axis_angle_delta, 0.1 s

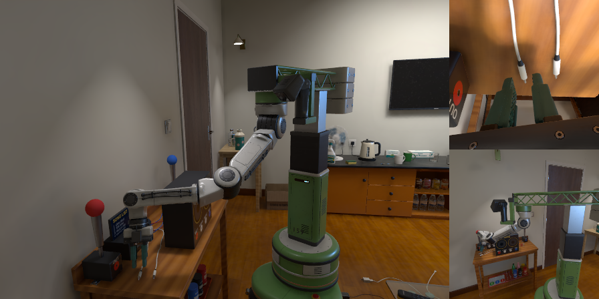R 933 -171 805, 24 28 -93, -75 66 0, 24. Base. Camera 1359 617 1376, -74 -64 -20, -65 76 -3

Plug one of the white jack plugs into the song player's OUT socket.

position: 0.1 0.1 -2.0; rotation: -0.09 -0.88 -0.46 0.2
base: 0.0 0.0 0.0
